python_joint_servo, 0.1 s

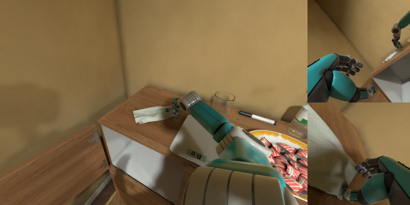R joints -19 58 44 78 38 -47 26, 260 -557 817, 16 -22 -96, 61 -75 27, 35, tips 10 9 82, 14 54 83, 3 54 83, -8 54 80, -18 55 72. L joints 52 55 -77 118 7 19 58, 290 -9 860, 8 -82 -56, -26 52 -81, 34, tips 10 -9 82, 14 -53 83, 2 -53 83, -8 -54 80, -18 -55 72. Torso joints 269. Head -60 33. Camera 97 -78 1179, 42 -73 -55, -87 -50 0
right.servo_j([-0.338, 1.011, 0.769, 1.368, 0.666, -0.812, 0.457])
right.gripper.move(0.035)
right.move_thumb(0.010, 0.009, 0.082)
right.move_index(0.014, 0.054, 0.083)
right.move_middle(0.003, 0.054, 0.083)
right.move_ring(-0.008, 0.054, 0.080)
right.move_little(-0.018, 0.055, 0.072)
left.servo_j([0.913, 0.966, -1.350, 2.052, 0.123, 0.334, 1.012])
left.gripper.move(0.034)
left.move_thumb(0.010, -0.009, 0.082)
left.move_index(0.014, -0.053, 0.083)
left.move_middle(0.002, -0.053, 0.083)
left.move_ring(-0.008, -0.054, 0.080)
left.move_little(-0.018, -0.055, 0.072)
torso.move(0.269)
head.move(-1.046, 0.576)

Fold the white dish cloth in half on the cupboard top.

right.servo_j([-0.294, 1.043, 0.719, 1.314, 0.670, -0.797, 0.464])
right.move_ring(-0.008, 0.055, 0.080)
left.gripper.move(0.035)
left.move_ring(-0.008, -0.053, 0.080)
